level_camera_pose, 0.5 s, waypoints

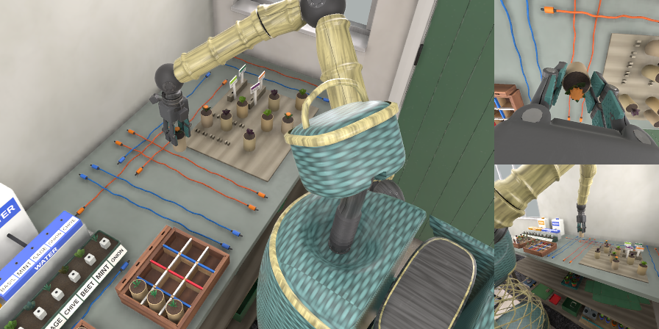R -223 1072 1091, 0 100 1, 68 0 73, 44. Base. Camera 2060, 0 75 67, 100 -1 0
R444768523500600501568500573044 B500500500

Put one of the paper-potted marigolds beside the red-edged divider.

R439768473500600500559500581042
